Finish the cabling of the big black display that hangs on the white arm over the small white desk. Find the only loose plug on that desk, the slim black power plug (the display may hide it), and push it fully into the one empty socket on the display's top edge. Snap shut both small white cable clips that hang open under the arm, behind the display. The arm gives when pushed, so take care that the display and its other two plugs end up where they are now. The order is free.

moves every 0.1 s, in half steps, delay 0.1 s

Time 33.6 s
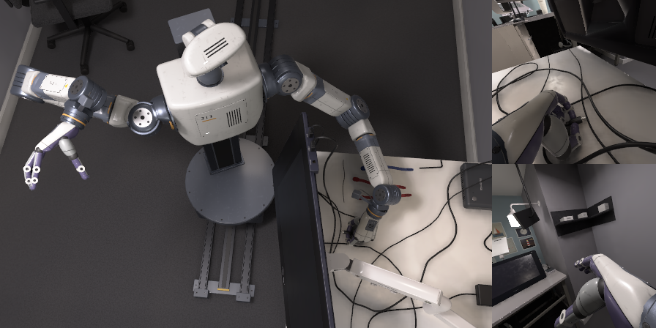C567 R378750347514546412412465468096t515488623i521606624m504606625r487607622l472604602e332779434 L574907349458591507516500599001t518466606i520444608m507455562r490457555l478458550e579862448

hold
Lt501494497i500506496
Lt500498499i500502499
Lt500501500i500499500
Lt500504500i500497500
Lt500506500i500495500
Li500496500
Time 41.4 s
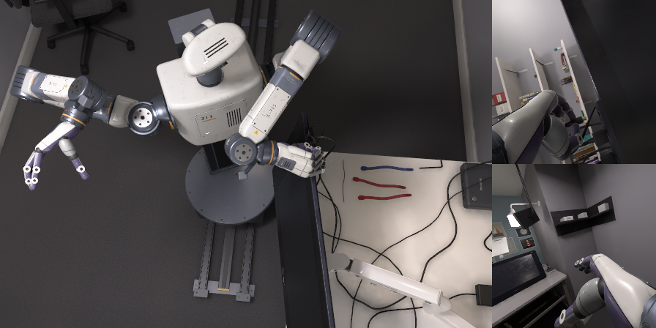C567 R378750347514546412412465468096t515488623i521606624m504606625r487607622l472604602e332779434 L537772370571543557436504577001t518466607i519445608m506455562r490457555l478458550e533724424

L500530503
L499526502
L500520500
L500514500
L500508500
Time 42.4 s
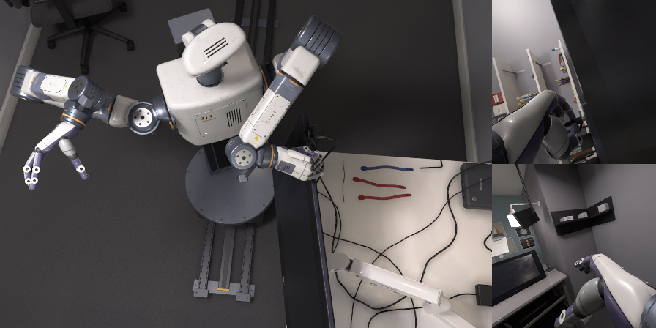C567 R378750347514546412412465468096t515488623i521606624m504606625r487607622l472604602e332779434 L537779371571543557436504577001t518466606i519445608m506455562r490457555l478458550e534725421

L500502500t502485491i503515490
Lt503483490i504516489
Lt503482489i504517488
hold
hold
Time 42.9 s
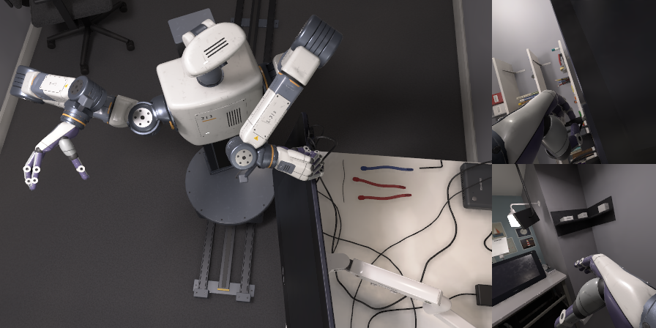C567 R378750347514546412412465468096t515488623i521606624m504606625r487607622l472604602e332779434 L537779371571543557436504577001t518466606i519445608m506455563r490457555l478458550e534725421

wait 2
L500500500
L500496500
L500496497
Lt502484491i503516490
L497500498t501488494i502512493m500500499
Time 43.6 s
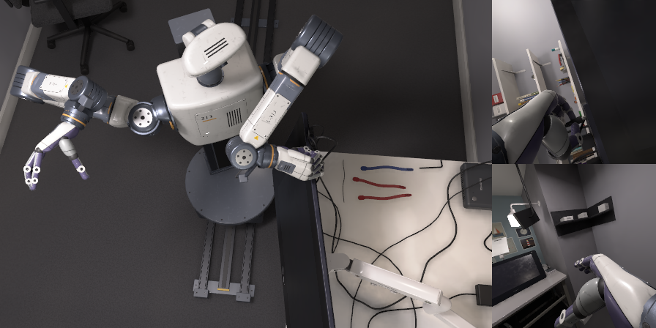C567 R378750347514546412412465468096t515488623i521606624m504606625r487607622l472604602e332779434 L537779371571543557436504577001t519466606i519445608m506455563r490457555l478458550e534725421

L498502499t501493496i502508495
L498504499t501492496i501509495
L500504500
L500504500
Lt502490495i501510494m500500501
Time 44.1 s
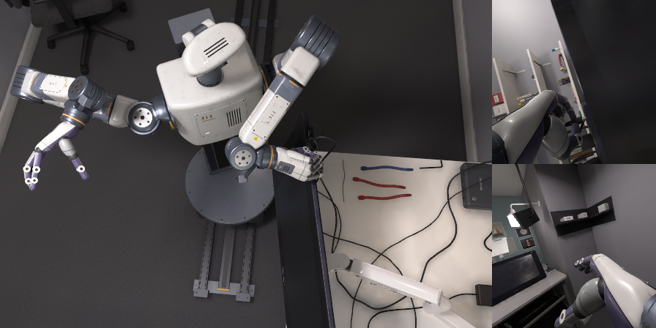C567 R378750347514546412412465468096t515488623i521606624m504606625r487607622l472604602e332779434 L536779371571543557436504577001t518466607i520445608m506455562r490457555l478458550e533725421

Lt502488494i501512493
Lt503486492i502514491
L500504500t503485491i501515490
Lt503483490i502517489
Lt504482489
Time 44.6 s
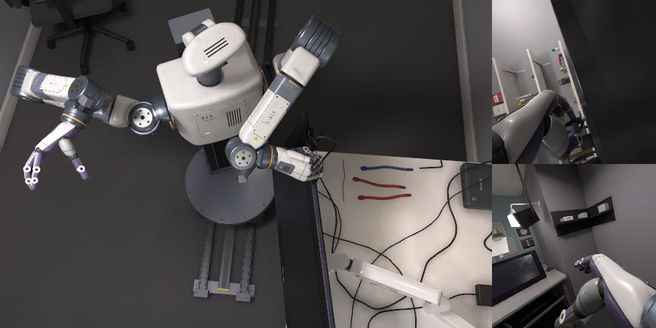C567 R378750347514546412412465468096t515488623i521606624m504606625r487607622l472604602e332779434 L536779371571543557436504577001t518466606i519445608m506455563r490457555l478458550e533725421

Li504517489
hold
hold
hold
hold
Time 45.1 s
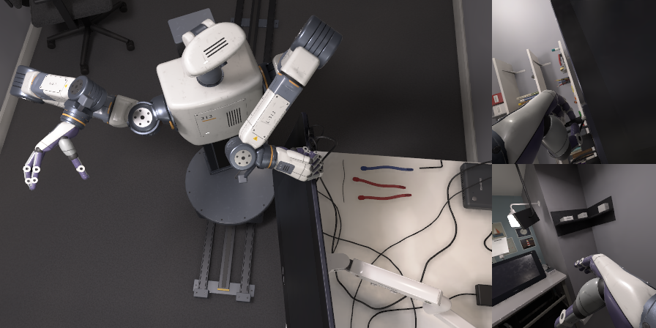C567 R378750348514546412412465468096t515488623i521606624m504606625r487607622l472604602e332779434 L536779371571543557436504577001t518466606i519445608m506455563r490457555l478458550e533725421

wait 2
L501500498
L503496500
L504496501
L504496501t502484491i503515490
L504498501t501489494i502511493m500500499
